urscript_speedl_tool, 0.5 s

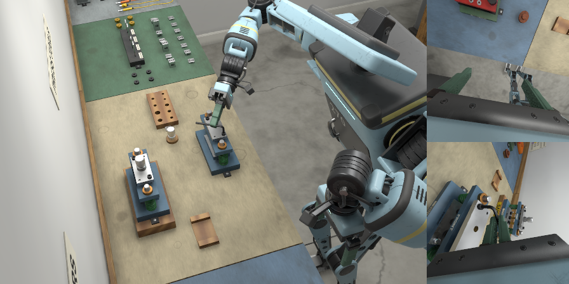R -38 1019 1070, -32 49 -81, -12 -87 -47, 5. L 222 856 536, 0 100 0, -30 0 96, 110. Base. Camera 2060, -3 72 70, 100 4 0

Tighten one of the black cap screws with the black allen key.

speedl(in_tool([0.001, -0.003, -0.009, 0.00, -0.29, 0.16]), a=5) # right
rq_move(255) # right
speedl(in_tool([0.000, 0.000, 0.000, 0.00, 0.00, 0.00]), a=5) # left
rq_move(0) # left
set_base([0.000, 0.000, 0.000])
